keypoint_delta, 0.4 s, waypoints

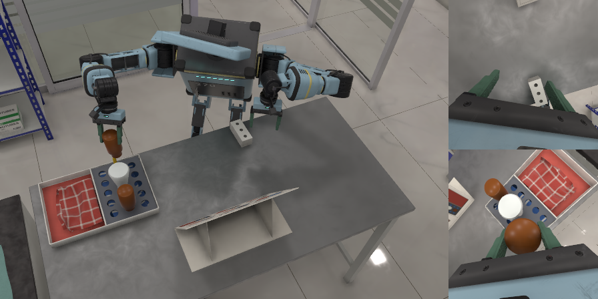R -381 1268 1029, -1 91 -42, -99 6 15, 59. L 215 1318 1166, -2 98 -18, -99 0 12, 95. Base. Camera 2361, 3 79 62, 100 -4 0

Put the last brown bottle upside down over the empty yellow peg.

R493501500482502500500494495 L499500499501501501501500501 B500500500
